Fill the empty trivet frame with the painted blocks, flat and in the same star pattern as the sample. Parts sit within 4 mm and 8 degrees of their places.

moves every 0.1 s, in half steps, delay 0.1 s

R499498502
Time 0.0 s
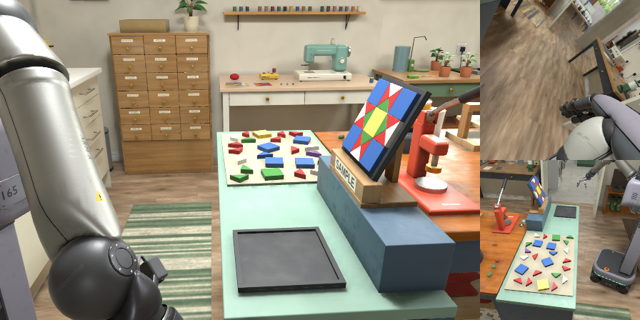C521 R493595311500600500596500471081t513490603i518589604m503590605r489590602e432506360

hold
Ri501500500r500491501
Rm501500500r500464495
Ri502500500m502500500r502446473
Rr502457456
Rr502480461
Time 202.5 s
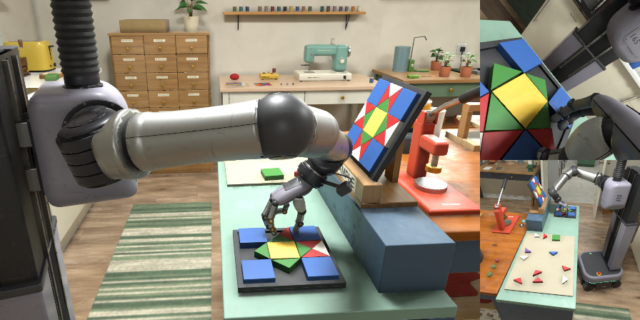C521 R523609429500600500400500493035t512516605i520563605m505563606r492534555e513537375

R496470502500504500500
R495456504500510500500
R493448507500520500500
R491450513500536500500
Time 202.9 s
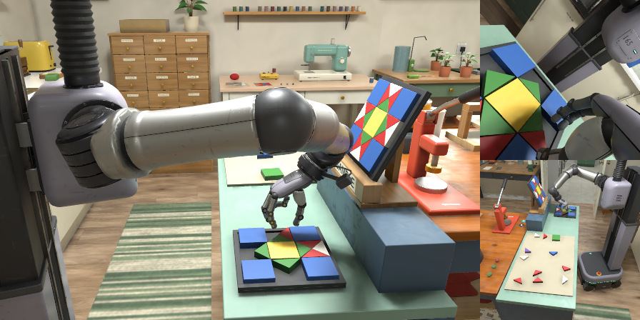C521 R523603429500600500400500497035t512516605i520563605m505563606r492534555e512535374

R486464520500552500500
R483480525500568500500e485494458
R479490527500576500500e483498451
R478496528500582500500
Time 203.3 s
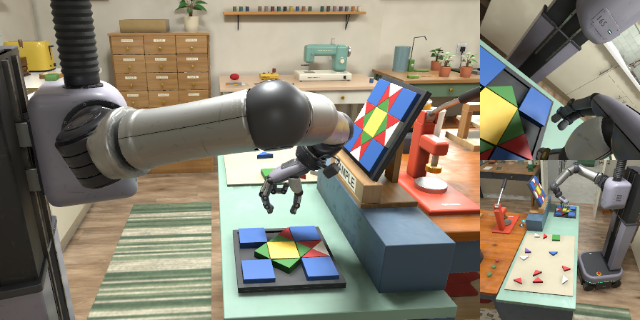C521 R521598432500600500404500528035t512516605i520563605m505563606r492534555e510532369

R481498528500578500500
R482498526500570500500
R485498521502556501500
R490498515502540501500
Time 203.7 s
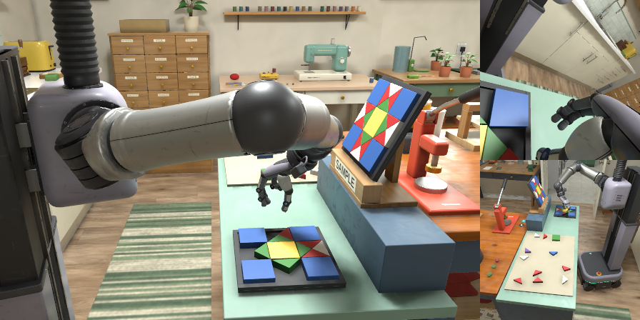C521 R517598437500600500428500570035t512516605i520563605m505563606r492534555e506530361

R493498510500524500500
R497500505500512500500
hold
R497500501
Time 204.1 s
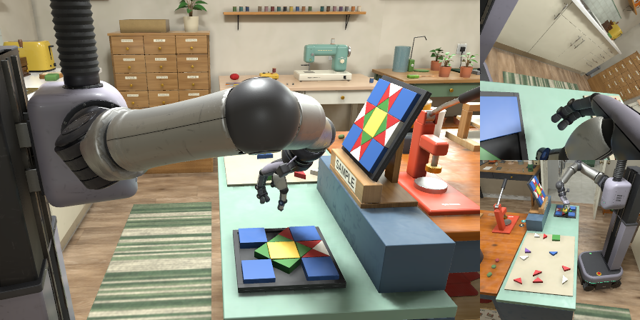C521 R517598438500600500436500577035t512516605i520563605m505563606r492534555e505529360

hold
hold
hold
B500504500
B501510500
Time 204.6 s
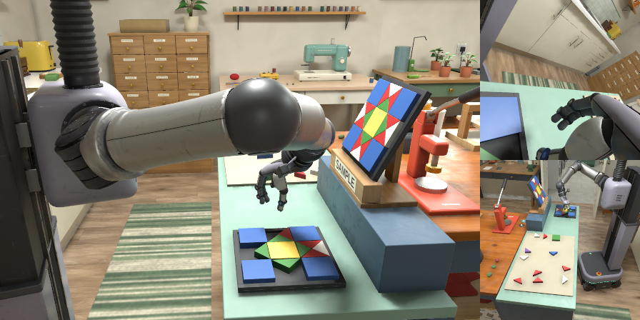C521 R517598438500600500436500577035t512516605i520563605m505563606r492534555e505529359

B503518500
R498498506 B504525500
B504532500
B505538501
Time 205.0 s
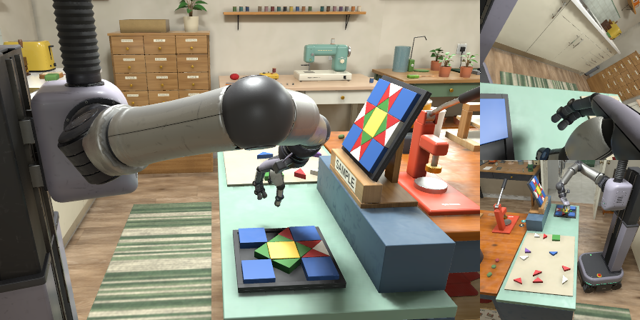C521 R515598445500600500436500577035t512516605i520563605m505563606r492534555e504529366

B506545501
B507550500
B508555500
B508559501
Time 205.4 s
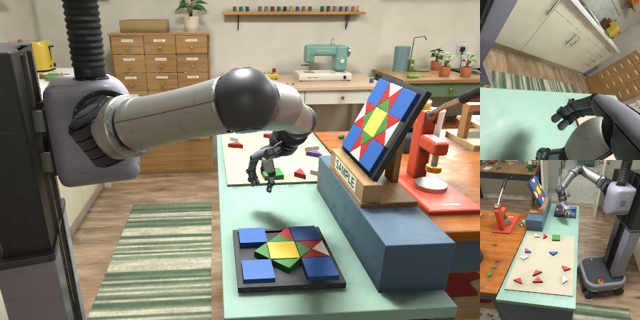C521 R512598464500600500436500577035t512516605i520563605m505563606r492534555e500529385

B508563501
B509567501
B510571501
B510572501
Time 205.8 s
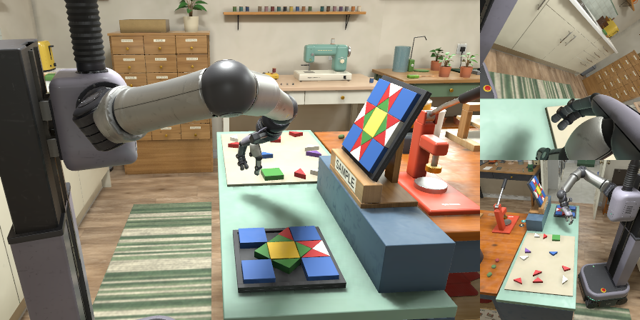C521 R505596488500600501436499577035t512516605i520563605m505563606r492534555e496529413

B510572499
B510571500
B509570501
B509569501
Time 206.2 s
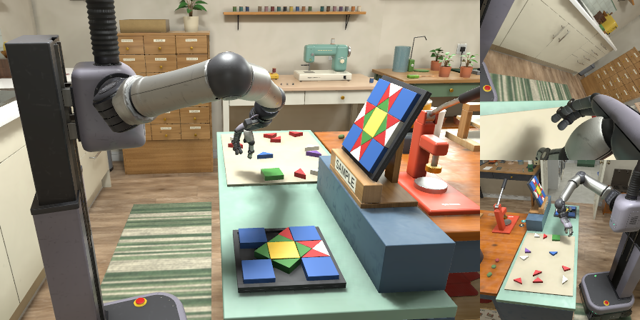C521 R501597522500600500436500577035t512516605i520563605m505563606r492534555e490528446

B509566501
B509563500
B508560500
B507556501
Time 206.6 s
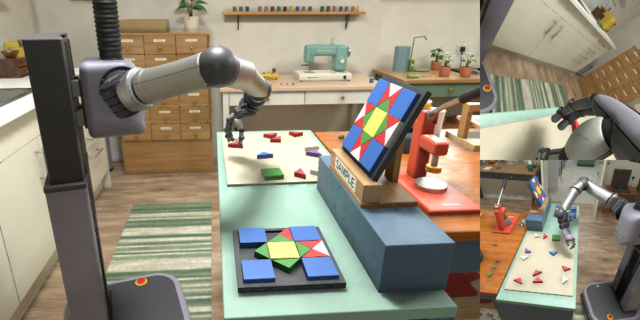C521 R494597554500600500436500577035t512516605i520563605m505563606r492534555e483528480

B507554504
B507546501
B506539499
B505533499
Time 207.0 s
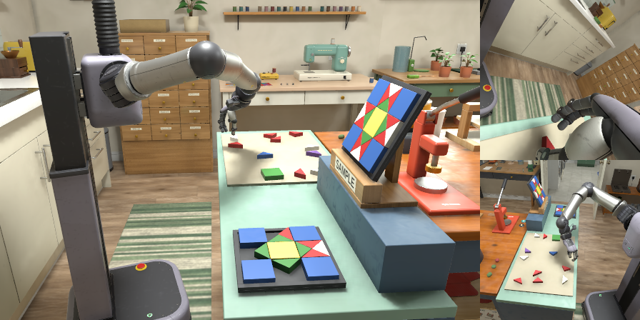C521 R490597575500600500435500576035t512516605i520563605m505563606r492534555e481530497

B504527499
B502519500
B501511500
hold
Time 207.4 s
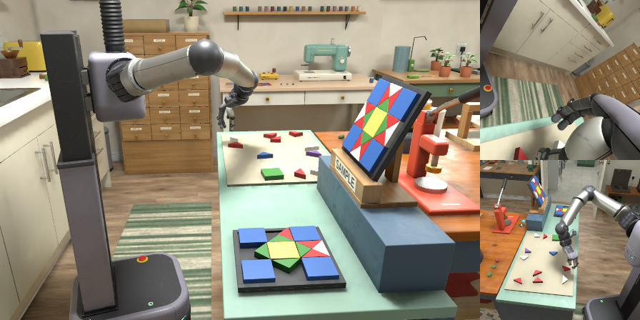C521 R488597586500600500436500576035t512516605i520563605m505563606r492534555e477530508

hold
hold
hold
hold
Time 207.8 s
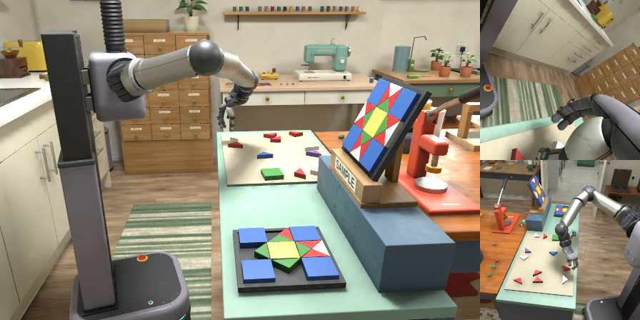C521 R488597586500600500436500576035t512516605i520563605m505563606r492534555e477530508

R489502495
R477502484
R455502466500504500500
R435500450500508500500
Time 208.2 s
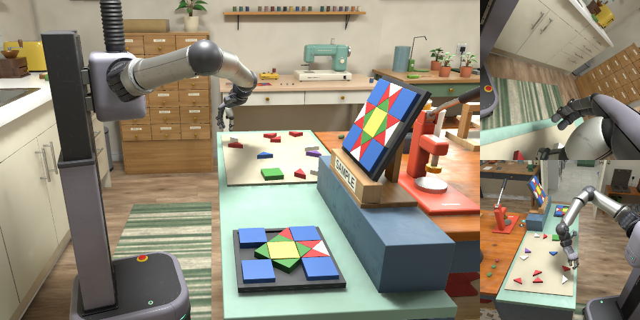C521 R487597586500600500436500576035t512516605i520563605m505563606r492534555e476530506

R420500432500520500500
R418500429500536500500
R454502454500552500500
R500502486500566500500
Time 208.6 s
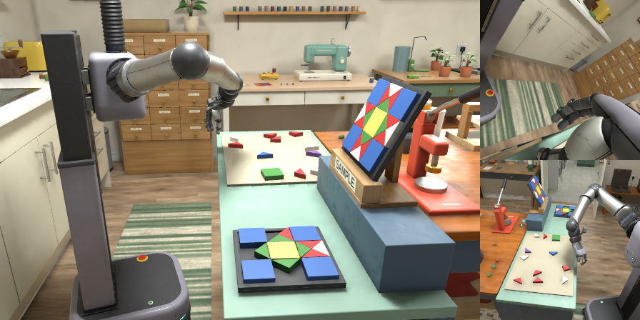C521 R474597574500600500448500585035t512516605i520563605m505563606r492534555e463532488

R548502519499572502500e486494488
R575504535499576502500
R588514544500574500500
R590526546500570500500
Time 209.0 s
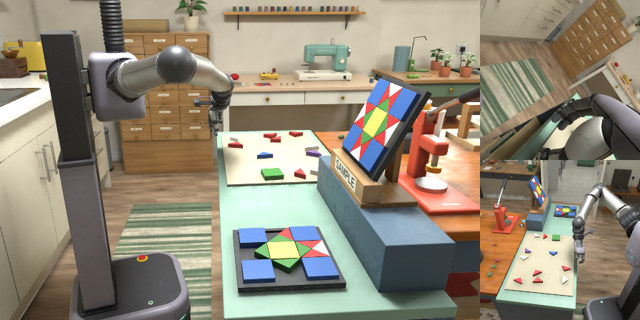C521 R479597575500600500482500598035t512516605i520563605m505563606r492534555e462531487

R580542543500558500500
R564552535501544498500
R540548523501528498500
R521536512
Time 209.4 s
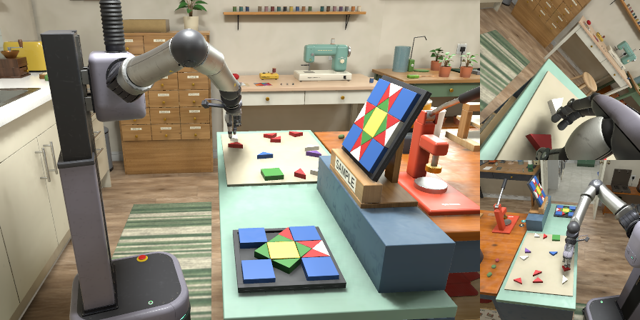C521 R493603582499600500518500598035t512516605i520563605m505563606r492534555e469522500

R508520506
hold
hold
hold
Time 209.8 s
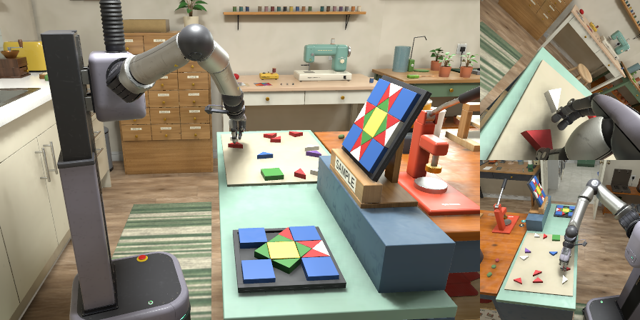C521 R496608583500600500524500597035t512516605i520563605m505563606r492534555e471520505

hold
hold
R499504502
R499506502500502500500
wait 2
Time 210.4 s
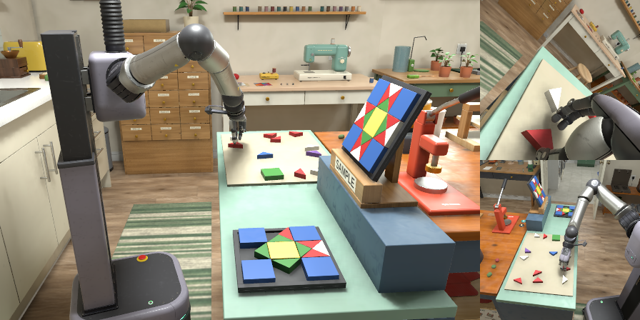C521 R496608583500600500524500597035t512516605i520563605m505563606r492534555e472519506

hold
hold
R497516501t501505500i500495500m500495500
R497526501
R497526501t500505500i500495500m500494500
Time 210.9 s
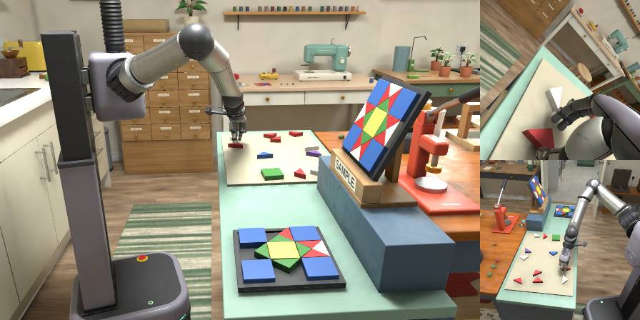C521 R496609583500600500525500597030t512518605i520561605m505561606r492534555e472519506

Rt500505500i500494500m500494500
R499506502498500499500t500504500i500495500m500494500
Rt500505500i500494500m501494500
Rt500502499i500499499m500499499
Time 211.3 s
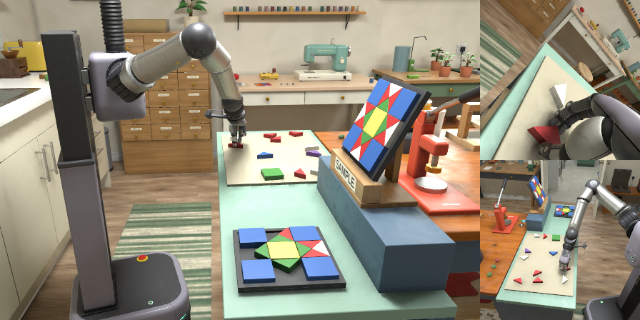C521 R496611583500600500525500597020t513522605i520555606m505554606r492534555e473519509

Rt500506498i499497499m500498498r500500499
Rt501511497i499496499m500496498r500500497
Rt501512497i499495499m500495498
Ri499494498m500494498
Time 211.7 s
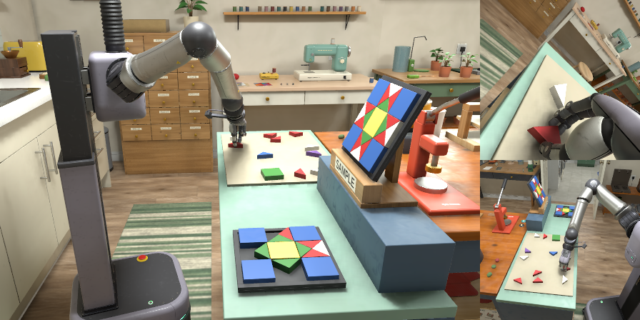C521 R496611583500600500525500597018t513523604i520554606m505554605r492534554e473519509

Rr500500498
R496496502i499494498r500500498
R497486501t501511497r500500498
R501470496
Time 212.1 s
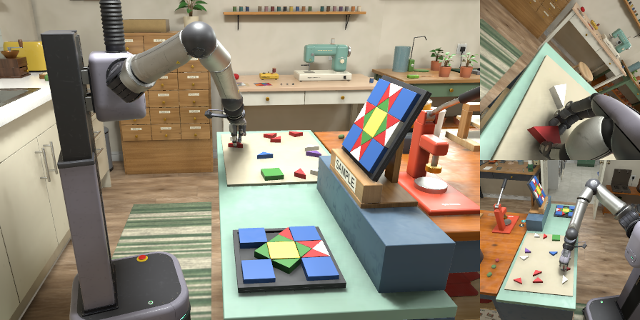C521 R496611583500600500525500597018t513523604i520554605m505554605r492534551e472518509

R509456487r500500498
R523448467
R541448441
R558460413500502500500r500501498
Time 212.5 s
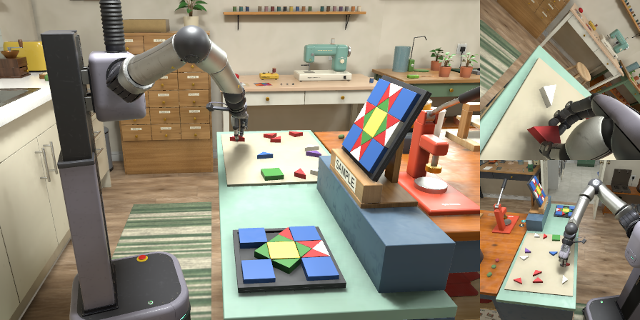C521 R499603580500600500525500597018t513523604i520554605m505554605r492534549e469521501

R573476388500504500500
R581490369500506500500e449574423
R584500358499508502500
R580502353499512502500
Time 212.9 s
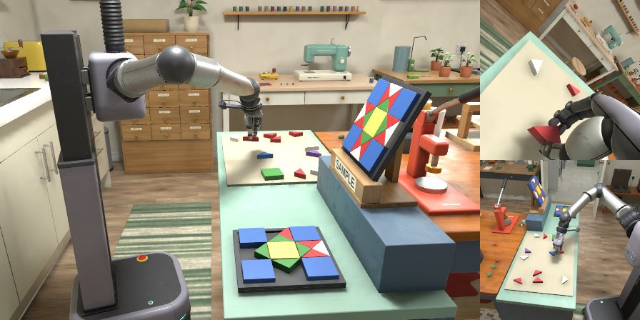C521 R513599557500600500528500596018t513523604i520554605m505554605r492535547e459535484

R575504350499514502500
R570502347498518499500
R562502344498522499500
R553502340498528499500
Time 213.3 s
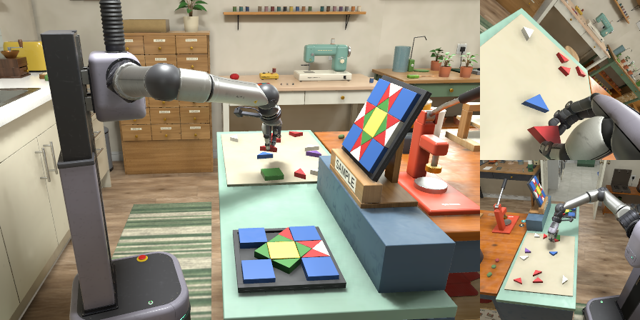C521 R524599534500600501535499594018t513523604i520554605m505554605r492535547e455540479

R541502336498532499500
R529502332497538501500
R517502332497542501500
R505502331497548501500
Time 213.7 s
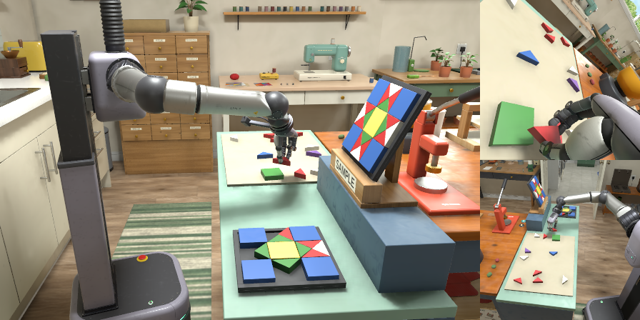C521 R531599506500600501552499585018t513523604i520554605m505554605r492535547e449547475

R494502330497554501500
R483500332497558501500
R473500332497562501500
R465500332497564501500
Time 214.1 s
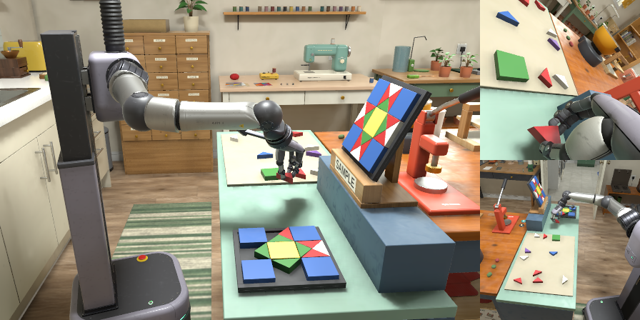C521 R529599477500600501576499565018t513523604i520554605m505554605r492535547e442556472

R460502333497566501500
R455504340497566501500
R452510348497564501500
R457520365497558501500
